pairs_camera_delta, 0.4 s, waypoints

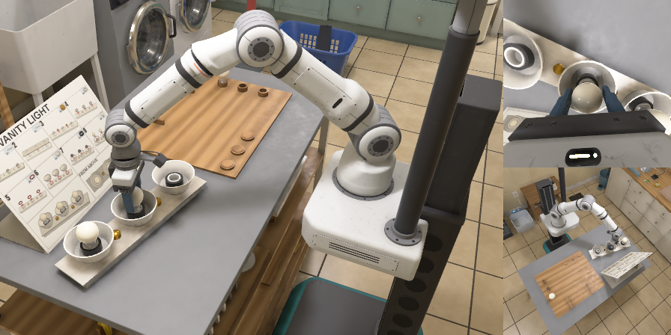R -303 81 1313, -2 76 64, -11 64 -76, 58. Base. Camera 1015, 2 -77 -64

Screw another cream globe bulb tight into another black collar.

position x=+0 y=+0 z=+0 rotation rx=+0.0 ry=-0.1 rz=-0.1 grip=-16 | base forward=+0 left=+0 turn_left=+0.0
